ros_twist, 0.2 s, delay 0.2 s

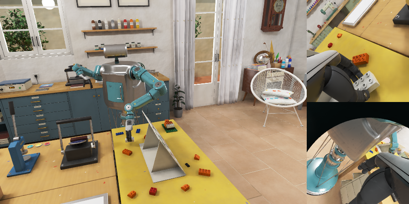R 102 -398 290, 1 0 -100, 0 100 0, 96, tips 15 -12 123, 21 106 124, 4 106 125. L 459 394 54, 0 1 -100, -82 -57 0, 27, tips 15 -25 124, 21 -66 125, 4 -68 125. Base. Camera 1419 1199 756, -81 -49 -33, -50 86 -5

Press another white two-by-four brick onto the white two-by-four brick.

right_twist: {linear: {x: 0.000, y: 0.000, z: 0.000}, angular: {x: 0.00, y: 0.00, z: 0.00}}
right_gripper: {position: 0.096}
right_thumb: {thumb_x: 0.000, thumb_y: 0.000, thumb_z: 0.000}
right_index: {index_x: 0.000, index_y: 0.000, index_z: 0.000}
right_middle: {middle_x: 0.000, middle_y: 0.000, middle_z: 0.000}
left_twist: {linear: {x: -0.237, y: 0.110, z: 0.023}, angular: {x: -0.02, y: 0.01, z: 0.11}}
left_gripper: {position: 0.012}
left_thumb: {thumb_x: 0.000, thumb_y: 0.000, thumb_z: 0.000}
left_index: {index_x: 0.000, index_y: 0.000, index_z: 0.000}
left_middle: {middle_x: 0.000, middle_y: 0.000, middle_z: 0.000}
cmd_vel: {linear: {x: 0.000, y: 0.000}, angular: {z: 0.00}}
